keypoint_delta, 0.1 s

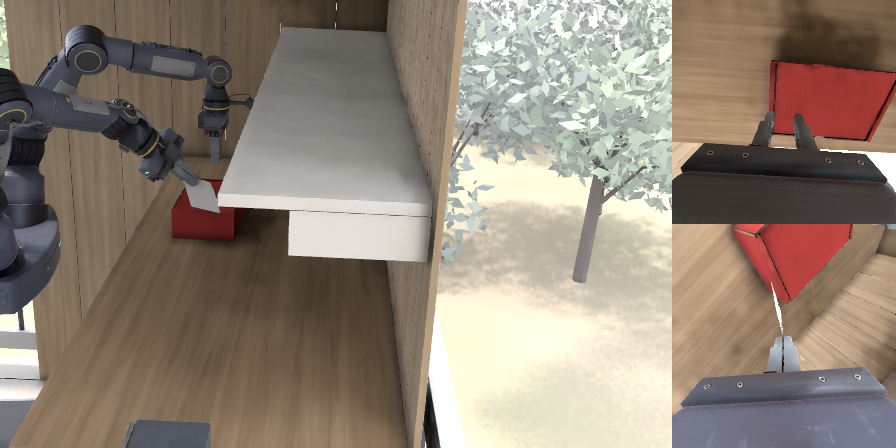R -292 654 1820, 66 68 31, 30 -62 73, 0. L -275 689 2103, 0 100 0, -3 0 -100, 28. Base. Camera 836, 2 38 93, 100 -5 0

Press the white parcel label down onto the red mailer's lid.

R505504541495497518494490524 L500500500500500500500500500 B500500500
